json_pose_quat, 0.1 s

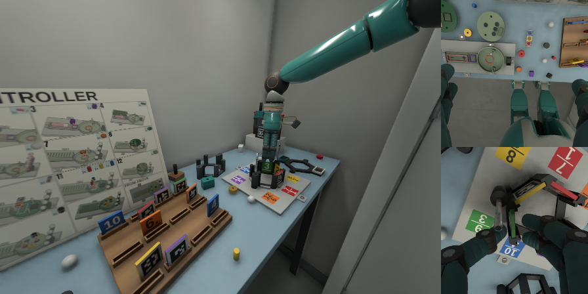R 412 -497 75, -6 10 -99, -50 86 12, 16, tips 0 -17 146, 12 16 146, -12 16 147. L 416 142 322, 0 0 -100, 0 -100 0, 126, tips 0 75 145, 12 -74 147, -12 -74 147. Base. Head -42 21. Camera 177 -62 288, 69 -63 -36, -67 -74 0
{"right": {"position": [0.412, -0.497, 0.075], "rotation": [0.017, 0.263, -0.963, -0.056], "gripper": 0.016, "thumb": [0.000, -0.017, 0.146], "index": [0.012, 0.016, 0.146], "middle": [-0.012, 0.016, 0.147]}, "left": {"position": [0.416, 0.142, 0.322], "rotation": [0.000, -1.000, 0.000, 0.000], "gripper": 0.126, "thumb": [0.000, 0.075, 0.145], "index": [0.012, -0.074, 0.147], "middle": [-0.012, -0.074, 0.147]}, "base": [0.000, 0.000, 0.000], "head": [-0.734, 0.366]}

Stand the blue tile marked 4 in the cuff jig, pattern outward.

{"right": {"position": [0.411, -0.487, 0.110], "rotation": [0.018, 0.284, -0.957, -0.056], "middle": [-0.012, 0.016, 0.146]}, "left": {"position": [0.415, 0.143, 0.322]}}
